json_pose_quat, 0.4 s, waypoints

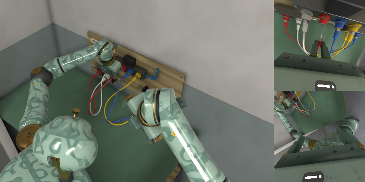R 329 -29 1326, 12 52 -85, 4 -86 -51, 110. L 576 465 1025, 28 8 -96, 28 -96 0, 12. Base. Camera 8 -418 1943, 45 55 -70, 79 -61 2
{"right": {"position": [0.329, -0.029, 1.326], "rotation": [0.268, -0.961, -0.003, -0.063], "gripper": 0.110}, "left": {"position": [0.576, 0.465, 1.025], "rotation": [0.023, -0.979, -0.139, -0.146], "gripper": 0.012}, "base": [0.000, 0.000, 0.000]}

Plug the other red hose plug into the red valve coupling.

{"right": {"rotation": [0.266, -0.962, -0.003, -0.062]}, "left": {"position": [0.587, 0.470, 1.028], "rotation": [0.025, -0.978, -0.142, -0.148], "gripper": 0.000}}
